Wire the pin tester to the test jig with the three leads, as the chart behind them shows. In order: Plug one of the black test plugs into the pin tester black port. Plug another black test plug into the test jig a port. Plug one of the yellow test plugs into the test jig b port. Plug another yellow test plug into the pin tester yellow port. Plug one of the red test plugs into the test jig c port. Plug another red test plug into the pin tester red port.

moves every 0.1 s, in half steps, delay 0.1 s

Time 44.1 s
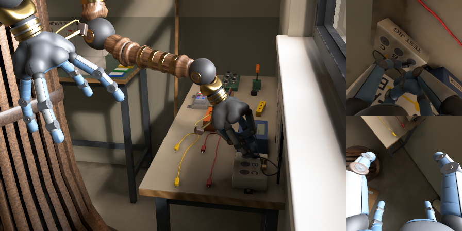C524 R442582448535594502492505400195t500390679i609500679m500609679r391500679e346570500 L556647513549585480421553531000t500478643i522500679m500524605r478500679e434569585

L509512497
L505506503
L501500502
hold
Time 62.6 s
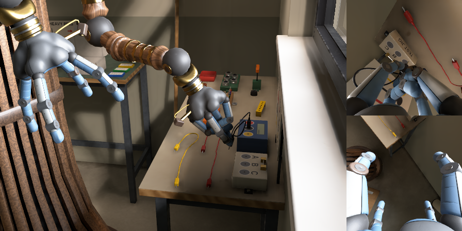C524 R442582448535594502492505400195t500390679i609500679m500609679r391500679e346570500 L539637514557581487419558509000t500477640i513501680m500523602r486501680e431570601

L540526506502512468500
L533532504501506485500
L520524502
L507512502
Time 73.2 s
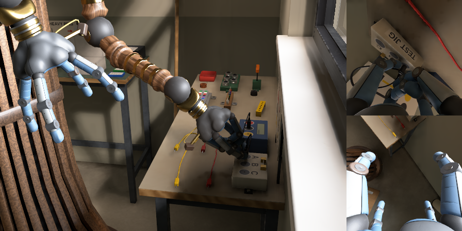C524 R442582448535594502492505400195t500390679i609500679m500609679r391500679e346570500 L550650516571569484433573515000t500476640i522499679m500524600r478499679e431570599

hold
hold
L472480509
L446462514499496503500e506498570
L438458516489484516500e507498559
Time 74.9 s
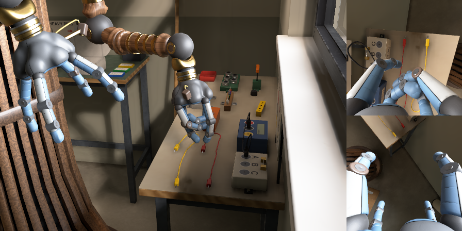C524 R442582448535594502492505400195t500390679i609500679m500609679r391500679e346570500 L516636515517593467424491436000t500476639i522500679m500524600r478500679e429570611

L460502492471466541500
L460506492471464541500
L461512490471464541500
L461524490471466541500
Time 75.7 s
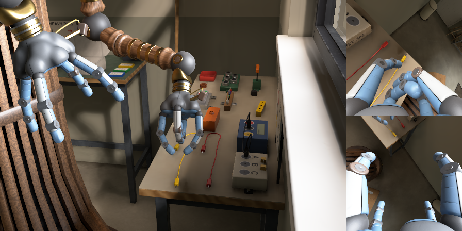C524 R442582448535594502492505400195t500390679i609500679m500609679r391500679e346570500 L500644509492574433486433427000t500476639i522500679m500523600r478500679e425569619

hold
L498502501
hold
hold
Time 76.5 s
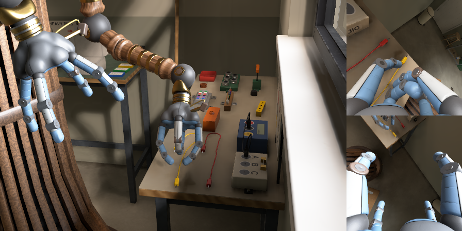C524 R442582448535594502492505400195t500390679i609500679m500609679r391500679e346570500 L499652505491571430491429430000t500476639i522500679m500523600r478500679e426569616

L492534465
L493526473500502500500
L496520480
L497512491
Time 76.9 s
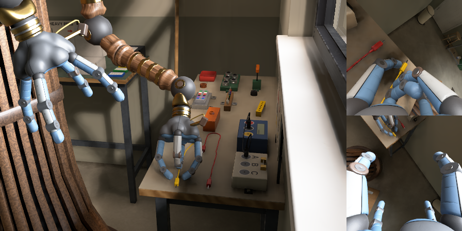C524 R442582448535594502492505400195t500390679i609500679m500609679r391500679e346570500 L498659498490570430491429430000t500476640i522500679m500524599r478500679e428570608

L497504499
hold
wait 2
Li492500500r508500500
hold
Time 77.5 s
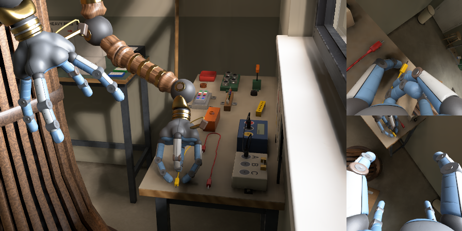C524 R442582448535594502492505400195t500390679i609500679m500609679r391500679e346570500 L498660497490571430490429430000t500476639i522500679m500524600r478500679e429570606

Li492500500r508500500
Li489500497r511500497
Li488500495r512500495
Li487500494r514500493
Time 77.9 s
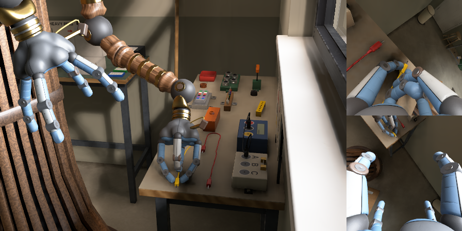C524 R442582448535594502492505400195t500390679i609500679m500609679r391500679e346570500 L498660497490571430490429430000t500476640i515500679m500524599r485500679e429570606

Li486500493
hold
hold
L498508501
L498518501
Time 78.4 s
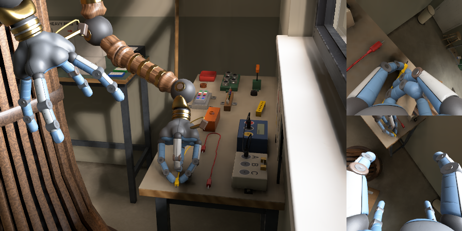C524 R442582448535594502492505400195t500390679i609500679m500609679r391500679e346570500 L498660497490571430490429430000t500475639i514500679m500524600r486500679e429570606

L498518501
L497516499
L497506497502500499500
L497490497
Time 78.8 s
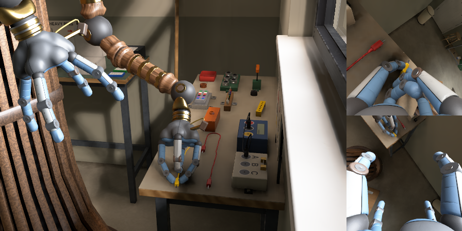C524 R442582449535594502492505400195t500390679i609500679m500609679r391500679e346570500 L498661497490570429491429431000t500476639i513504679m500523600r486504679e429570605

L499462496506504494500
L501436497511508488500i487500493r513500493
L506428500518518479500
L516436503528526472500
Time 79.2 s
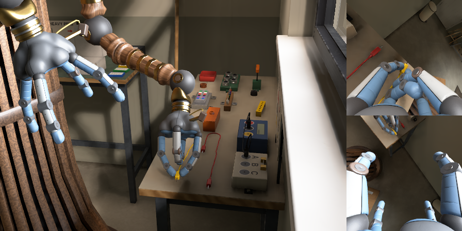C524 R442583448535594502492505400195t500390679i609500679m500609679r391500679e346570500 L499652496492575435483434427000t500475639i513501679m500524599r486501679e428570608

L525446500534528468500
L531458498533528466500
L535468499533530466500
L538476500535530465500
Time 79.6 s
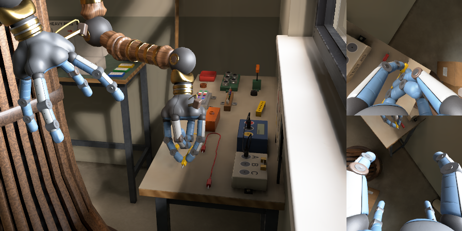C524 R442582448535594502492505400195t500390679i609500679m500609679r391500679e346570500 L505642498501589455453461421000t500475639i513501679m500523600r486501679e429570603

L538482500535530465500
L538488500535530465500
L539492502533528466500
L539494504533528466500
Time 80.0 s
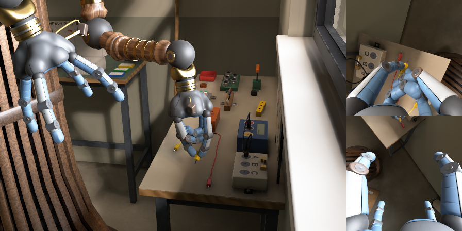C524 R442582448535594502492505400195t500390679i609500679m500609679r391500679e346570500 L514639498517596478430495429000t500476639i513501679m500524600r486502679e431570592

L539494502535530465500
L539496502535530465500
L540496501532530464500
L541498503532530464500
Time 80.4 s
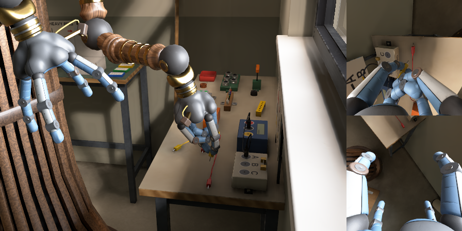C524 R442582448535594502492505400195t500390679i609500679m500609679r391500679e346570500 L524637500538593496420530449000t500475639i513501679m500524600r486502679e432569585

L546498504534530463500
L548500505535528465500
L555508507531528467500e498496475
L559516506528526470500
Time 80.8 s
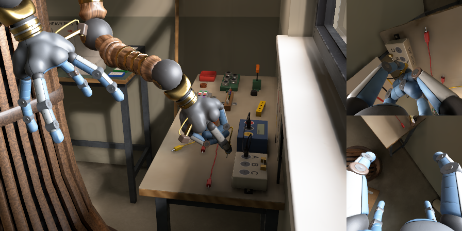C524 R442582448535594502492505400195t500390679i609500679m500609679r391500679e346570500 L536637501560580508423560478000t500476639i513501679m500523600r486502679e432568580

L546526506517516482500
L534532508
L519524506
L506512504
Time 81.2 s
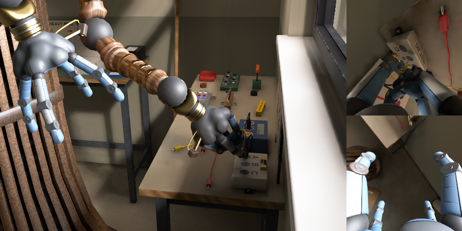C524 R442582448535594502492505400195t500390679i609500679m500609679r391500679e346570500 L546642502569572510429570492000t500475639i513502679m500524599r486502679e434567575

hold
L499502503
hold
hold
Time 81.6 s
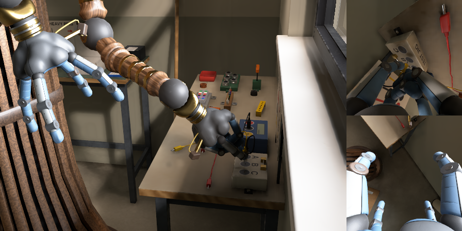C524 R442582448535594502492505400195t500390679i609500679m500609679r391500679e346570500 L546643502569572509429570492000t500476639i513502679m500523600r486502679e434567575

hold
L500502506497500499500
L503506509495500497500
L503508509
L504506507
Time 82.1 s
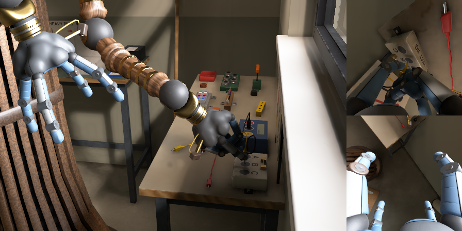C524 R442582448535594502492505400195t500390679i609500679m500609679r391500679e346570500 L547644503570571508430570490000t500476639i513502679m500524599r486502679e434567576

L504504505
L504502505
L501502502
L498504501
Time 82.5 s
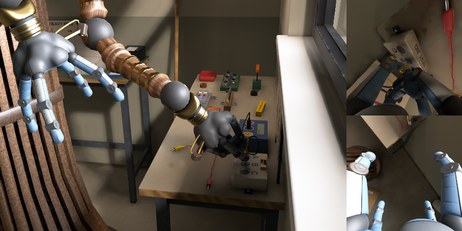C524 R442582448535594502492505400195t500390679i609500679m500609679r391500679e346570500 L547645504570571508430570490000t500475639i513501679m500524599r486502679e434567576

hold
L499502503
hold
hold
L499502503
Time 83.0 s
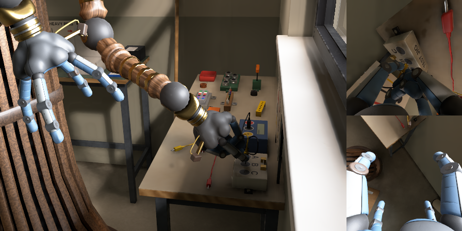C524 R442582448535594502492505400195t500390679i609500679m500609679r391500679e346570500 L547646503570571508430570490000t500475639i513501679m500524600r486501679e434567576

L499504503
hold
hold
hold
L499504504
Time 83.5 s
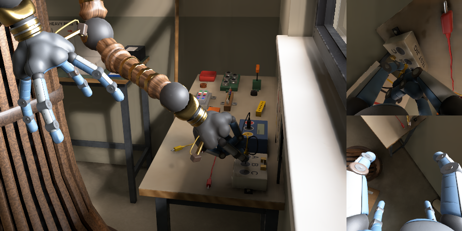C524 R442582448535594502492505400195t500390679i609500679m500609679r391500679e346570500 L547646503570571508430570490000t500475639i513500679m500524599r486500679e434567576

L499506504
L499510504
L501512504
L501510504
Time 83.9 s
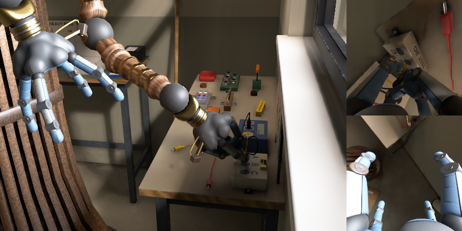C524 R441582448535594502492505400195t500390679i609500679m500609679r391500679e346570500 L547647503570571508430571490000t500475639i513499679m500524599r486499679e434567576

hold
hold
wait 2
Li508500501r492500501
hold
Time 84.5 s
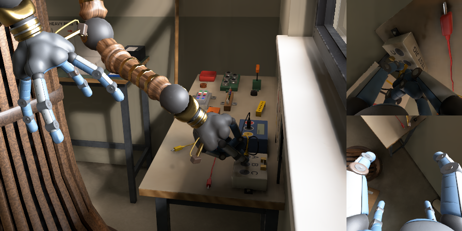C524 R442582448535594502492505400195t500390679i609500679m500609679r391500679e346570500 L547647503570571508430571490000t500475639i513499679m500524599r486499679e434567575

Li508500501r492500501
L499500503i506500500r494500500
Li501500499r500500499
Li499501499m500500509
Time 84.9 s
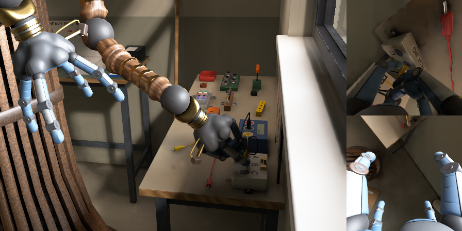C524 R442583448535594502492505400195t500390679i609500679m500609679r391500679e346570500 L547648503570571508430570490000t500475639i521499680m500524598r478499680e434567575

hold
Lr502501500
Li499500500
hold
hold
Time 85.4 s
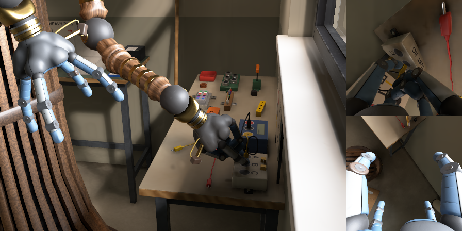C524 R442582448535594502492505400195t500390679i609500679m500609679r391500679e346570500 L547648503570571508430570490000t500475639i520500679m500524599r480500679e434567575

L503488501
L504476501
L504472501500498500500
L504474501m500500509
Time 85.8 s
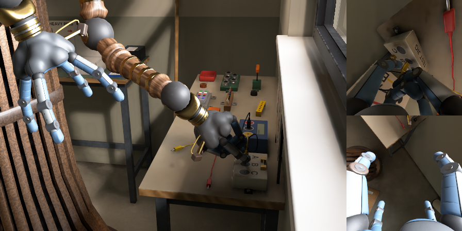C524 R442582448535594502492505400195t500390679i609500679m500609679r391500679e346570500 L548645503570571508430570490000t500475639i520500679m500524598r480500679e434567576

L503482501
hold
hold
hold
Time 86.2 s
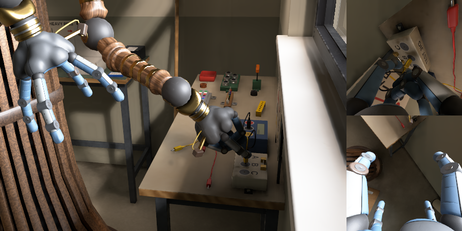C524 R442582448535594502492505400195t500390679i609500679m500609679r391500679e346570500 L548642503570571508430570490000t500475639i520500679m500524598r481500679e434567576

Li492500499r508500499
Li491500498r510500498
Li490500498r510500497
Li488500495r511500495
Li490500496m500500509r510500495
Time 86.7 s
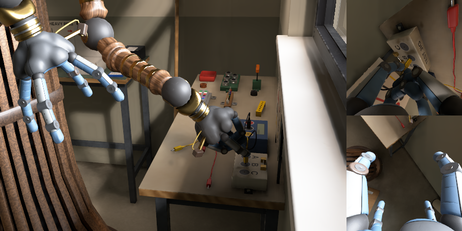C524 R442582448535594502492505400195t500390679i609500679m500609679r391500679e346570500 L548642503570571508430570490000t500475639i511500678m500524598r489500678e434567576

Li487500493r513499493
Li486500492r514499493
Li484500491r515499492
Li483500489r516499490
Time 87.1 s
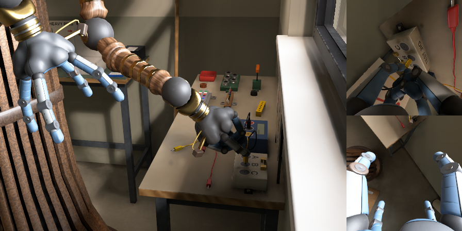C524 R442582448535594502492505400195t500390679i609500679m500609679r391500679e346570500 L548642503570571508430570490000t500475639i510500678m500523599r490500678e434567576

Lr517499489
hold
hold
L499508503498500501500
L499518503
